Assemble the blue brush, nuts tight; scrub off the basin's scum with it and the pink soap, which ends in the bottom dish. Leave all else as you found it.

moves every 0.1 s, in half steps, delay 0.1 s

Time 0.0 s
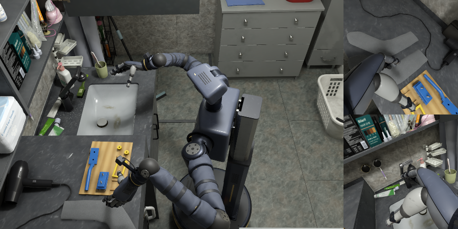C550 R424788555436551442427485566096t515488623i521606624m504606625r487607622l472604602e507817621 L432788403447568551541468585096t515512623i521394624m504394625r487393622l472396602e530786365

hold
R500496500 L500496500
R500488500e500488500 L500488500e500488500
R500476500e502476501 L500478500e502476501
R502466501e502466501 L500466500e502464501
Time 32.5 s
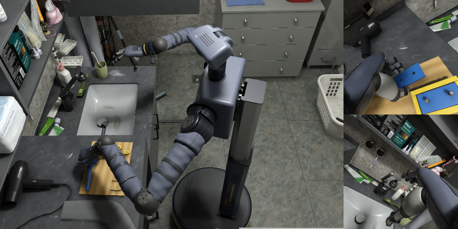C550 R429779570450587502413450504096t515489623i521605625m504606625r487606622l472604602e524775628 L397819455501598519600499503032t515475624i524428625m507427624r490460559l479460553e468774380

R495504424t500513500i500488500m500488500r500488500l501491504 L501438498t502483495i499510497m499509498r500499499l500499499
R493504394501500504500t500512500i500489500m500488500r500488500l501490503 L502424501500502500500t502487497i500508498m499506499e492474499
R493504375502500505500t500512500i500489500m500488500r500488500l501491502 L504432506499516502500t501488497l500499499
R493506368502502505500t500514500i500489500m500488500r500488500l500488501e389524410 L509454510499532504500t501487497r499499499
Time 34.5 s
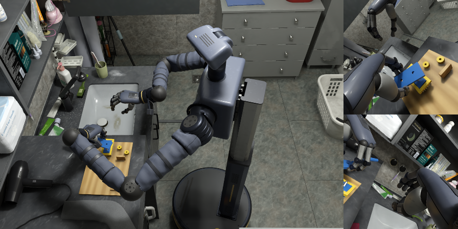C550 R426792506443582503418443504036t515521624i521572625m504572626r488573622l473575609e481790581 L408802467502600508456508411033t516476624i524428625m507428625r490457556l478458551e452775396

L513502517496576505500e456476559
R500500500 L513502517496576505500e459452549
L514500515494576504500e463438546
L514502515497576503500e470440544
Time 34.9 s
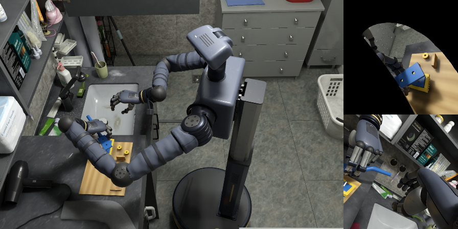C550 R426792506443582503418443504036t515521624i521572625m504573626r488573622l473575609e481790581 L410803470502600504415504448033t516476624i524428625m507428625r490457556l478458551e443771409

L511504512497572503500e474444544
L507508509497562503500e480448538
L508518507499540504500e487466525
L506524506499518502500e497482508
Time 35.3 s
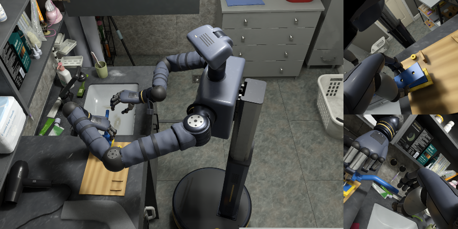C550 R426792506443582503418443504036t515521624i521572625m504573626r488573622l473575609e481790581 L413804473501600501400501498033t516476624i524428625m507428625r490457556l478458551e437759418

L505518504t501485496i498508498m499507498e499494504
Lt501488497i499507498m500505498
hold
Lt501487497i499507499
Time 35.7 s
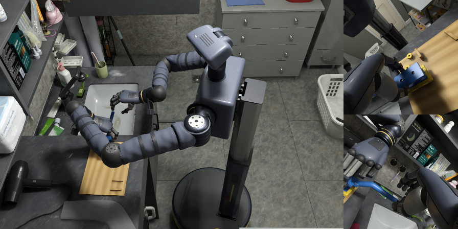C550 R426792506443582503418443504036t515521624i521572625m504573626r488573622l473575609e481790581 L413807474500600500400500506033t516476624i523428625m506428625r490457556l478458551e437757419

L500500500t502485497i499508499m499507498
L499504497506500500500
L499506496510498501500t502484496i499509498m499508498e503494486
L500508494510498501500t501484496
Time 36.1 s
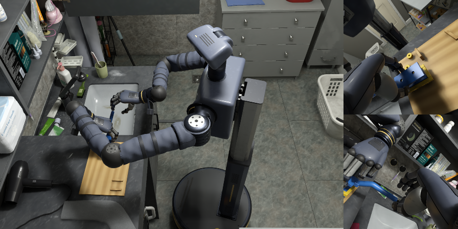C550 R426792506443582503418443504036t515521624i521572625m504573626r488573622l473575609e481790581 L413807474500600502400500506033t516476624i523428625m506428625r490457556l478458551e437757418

L499506496510498501500e506490483
L501504498508500501500
hold
hold
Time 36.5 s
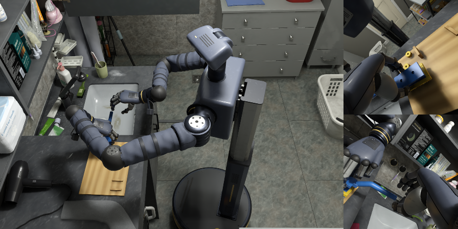C550 R426792506443582503418443504036t515521624i521572625m504573626r488573622l473575609e481790581 L413809473499600509400499505033t516476624i523428625m506428625r490457556l478458551e438755415

Lt500485496m500507498
hold
L498504499
L497508501499500497500
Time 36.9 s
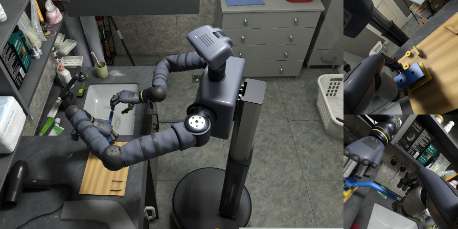C550 R426792506443582503418443504036t515521624i521572625m504573626r488573622l473575609e481790581 L413809473499600509400499505033t515476624i523428625m506428625r490457556l478458551e438755415

L499512502
L499512502498500499500
L500512500
L500510500
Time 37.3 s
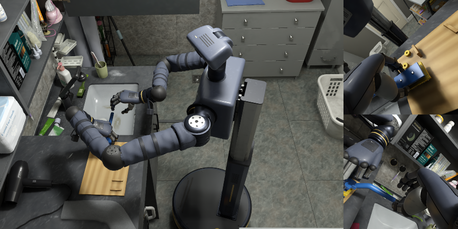C550 R426792506443582503418443504036t515521624i521572625m504573626r488573622l473575609e481790581 L413811473500600508400500505033t515476624i523429625m506428625r490457556l478458551e438756416

L503506499
L502502501
Lt501484496
Lt502483496m500508498
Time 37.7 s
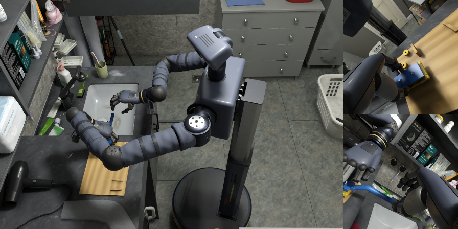C550 R426792506443582503418443504036t515521624i521572625m504573626r488573622l473575609e481790581 L413813473500600508400500505033t515477624i523429625m506428625r490457556l478458551e438757416

Rt500501500i500499500m500499500r500499500l500499500 Lt502479494i499510498m500509497
R494508500 Lt502477494i499511498m500510497
R485520499
R473534499
